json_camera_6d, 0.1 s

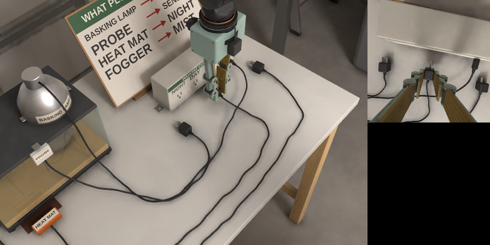R 93 -94 1185, 5 61 79, 65 -62 43, 27. Camera 943, -6 -61 -79
{"arm": {"position": [0.093, -0.094, 1.185], "rotation": [-0.755, -0.496, 0.428, 0.653, -0.622, 0.432], "gripper": 0.027}}

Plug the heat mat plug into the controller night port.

{"arm": {"position": [0.055, -0.069, 1.168], "rotation": [-0.733, -0.514, 0.446, 0.678, -0.605, 0.418], "gripper": 0.013}}
